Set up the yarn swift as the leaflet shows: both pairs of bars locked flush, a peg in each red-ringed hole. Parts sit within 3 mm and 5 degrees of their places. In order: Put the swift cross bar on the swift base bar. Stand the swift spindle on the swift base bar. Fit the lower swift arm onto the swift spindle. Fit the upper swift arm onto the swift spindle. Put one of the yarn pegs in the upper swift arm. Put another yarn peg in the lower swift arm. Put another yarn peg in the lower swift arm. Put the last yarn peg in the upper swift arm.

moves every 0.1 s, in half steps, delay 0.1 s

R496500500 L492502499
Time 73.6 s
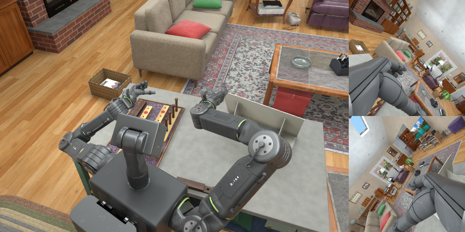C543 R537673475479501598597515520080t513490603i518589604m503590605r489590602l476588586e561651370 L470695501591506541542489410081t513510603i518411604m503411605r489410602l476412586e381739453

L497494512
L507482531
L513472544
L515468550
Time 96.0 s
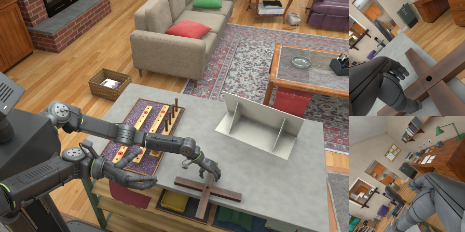C543 R478661366589501546545515412080t513490603i518589604m503590605r489590602l476588586e383640311 L538782440511599493407512533058t513496604i517425606m503426605r489425603l477424592e440737464

L433422579499492488500t500501500
L417436589501490490500
L409444592501490492500
L401450592501490494500
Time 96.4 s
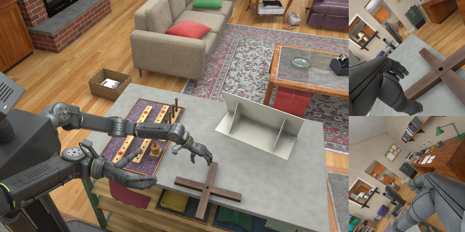C543 R478661366589501546546515412080t513490603i518589604m503590605r489590602l476588586e383640311 L526767455519598494406519527062t513498604i517424605m503423605r489423602l477422591e426742486

L398456587502490496500
L392460580502488500500e405490590
L387466576502488502500e401488577
L382474569502488502500e394492567
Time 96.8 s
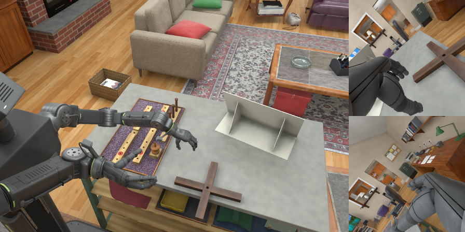C543 R478661366589501546546515412080t513490603i518589604m503590605r489590602l476588586e383640311 L508760470521598496405521521062t513498604i517424605m503423605r489423602l477422591e409742502

L376480565502488504500e387494554
L371488556501486506500
L370496548501486508500
L381512537501488510500
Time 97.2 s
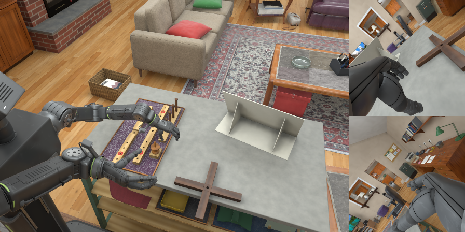C543 R478661366589501546546515412080t513490603i518589604m503590605r489590602l476588586e383640311 L489757479520598498403520515062t513498604i517424605m503423605r489423602l477422591e394742509

L398526527501490512500
L432538514501492510500
L461542508
L486532502500498504500
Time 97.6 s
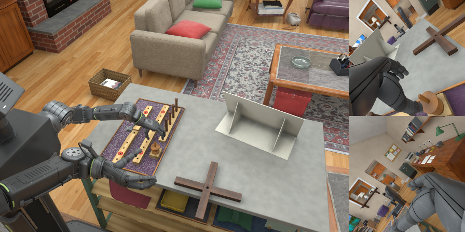C543 R478661366589501546546515412080t513490603i518589604m503590605r489590602l476588586e383640311 L473761484515599499402515509062t513498604i517424605m503423605r489423602l477422591e377744508

hold
hold
hold
hold
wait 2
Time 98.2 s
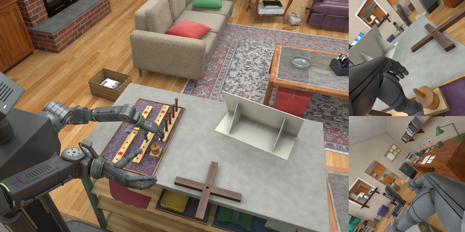C543 R478661366589501546545515412080t513490603i518589604m503590605r489590602l476588586e383640311 L472764484514599499401514509062t513498604i517424605m503423605r489423602l477422591e374745507

L500502498
hold
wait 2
L498520498
L498540498
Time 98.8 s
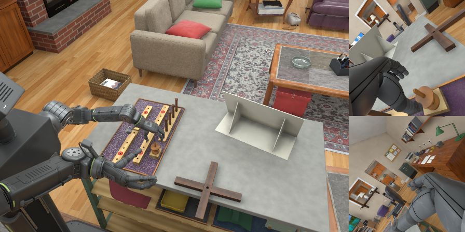C543 R478661366589501546545515412080t513490603i518589604m503590605r489590602l476588586e383640311 L473765484514599499401514509062t513498604i517424605m503423605r489423602l477422591e375745507

L498558498
L498564498
L496568498
L496566498t500497500i500502500m500503500r500502500l500503501
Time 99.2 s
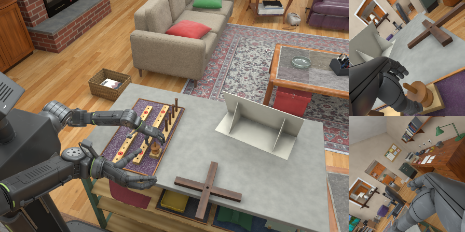C543 R478661366589501546545515412080t513490603i518589604m503590605r489590602l476588586e383640311 L473775484514599498401514509062t513498604i517424605m503423605r489423602l477422591e372748504

L496556498t500491500i500508500m500508500r500508500l500508501
L498540498t500498500i501500500m500502500r500506500l500504501
L498524498t500492500i500503500m500502500r500505500l500503499
Lt500498500i500502500m500502500l499496499
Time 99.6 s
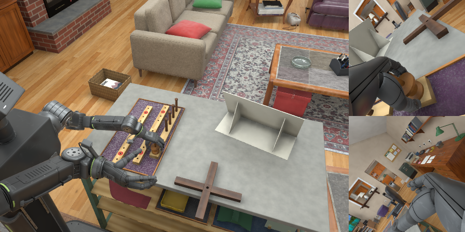C543 R478661366589501546545515412080t513490603i518589604m503590605r489590602l476588586e383640311 L472783484514599498401514509052t513492604i518427606m503428605r489430603l477430593e371750502

Lt500496500i500504500m500505500r500505500l499499499
Lt500496500i500504500m500505500r500505500l500502499
Lt500496500i500505500m500505500r500505500
Lt500496500i500505500m500505500r500506500l500503500
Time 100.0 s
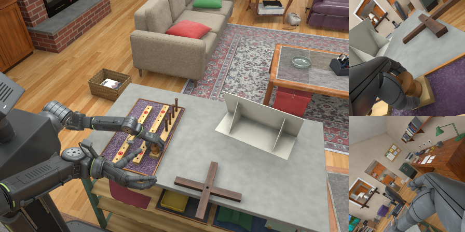C543 R478661366589501546545515412080t513490603i518589604m503590605r489590602l476588586e383640311 L472783484514599499401514509043t513487605i517432606m503433605r489435603l477431592e370750502

Lt500496500i500505500m500505500r500506500l500505500
Lt500496500i500506500m500505500r500506500
Lt500496500i500506500m500505500r500506500l500504500
Lt500501500i500500499m500505500r500506500l500505500
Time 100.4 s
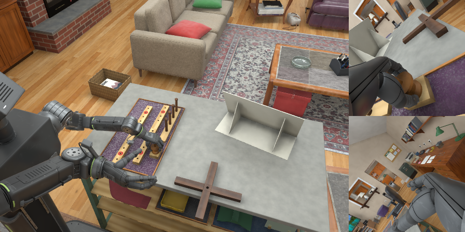C543 R478661366589501546545515412080t513490603i518589604m503590605r489590602l476588586e383640311 L472783484514599499401514509032t513484605i517438606m503439605r489442603l477436592e370750502

Li500498500m500505500r500506500
Lm500505500r500506500l500505500
Lm500505500r500506499l500505500
Lt500494499i500503499m500501499r500498499
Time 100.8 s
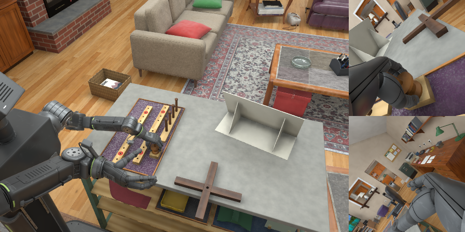C543 R478661366589501546545515412080t513490603i518589604m503590605r489590602l476588586e383640311 L472783484514599499401514509032t513485605i518437606m503444606r489451602l477443592e371750502

Lt500490499i500505499m500501499
Lm500502499l500502500
Li500503500m500504499r500499500
Li500503500m501505499
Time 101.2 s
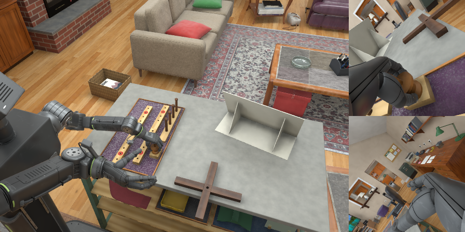C543 R478661366589501546545515412080t513490603i518589604m503590605r489590602l476588586e383640311 L472783484514599499401514509027t513481604i518440605m503444606r489447602l477445592e371750502

hold
hold
L498484498
L500466498
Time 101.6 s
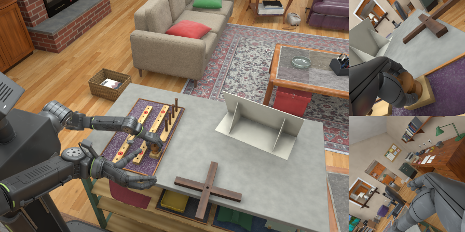C543 R478661366589501546545515412080t513490603i518589604m503590605r489590602l476588586e383640311 L472783484514599499401514509027t513481604i518440605m504444606r489447602l477446592e371750502

L502442496502500496500t501493498i500503499
L507430491503500494500t501492498i500504499m500505498
L525434477504502484500t501491498
L545450459507506477500t500490498i499504499
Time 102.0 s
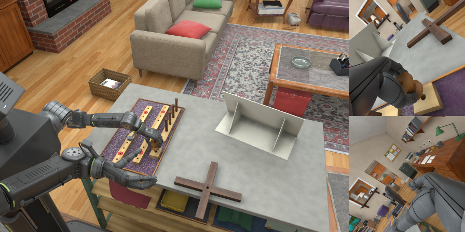C543 R478661366589501546545515412080t513490603i518589604m503590605r489590602l476588586e383640311 L474772483517598500402517509025t513480604i518441605m504445606r489447602l477446592e373748504

L569474441507510471500t500489498m500506498
L586492429507510471500t500487497i500506499m500507497r500501500l500501500
L596502420505512476500t500486497
L598504416502512482500t501485497i500507499m500508497
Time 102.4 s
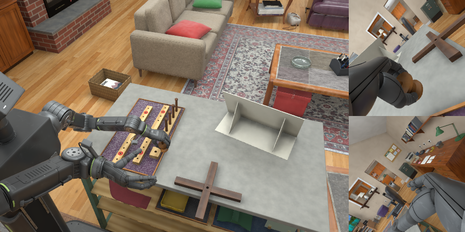C543 R478661366589501546545515412080t513490603i518589604m503590605r489590602l476588586e383640311 L488769472533594503407532516023t513480604i518442604m503445605r489448602l477447592e384753499

L598504414499512488500t501484496
L598504412499512494500t501483496i499507499
L596504412498512498500t501482495i499508498m501509496
L597504410498514500500t501481494i500509498
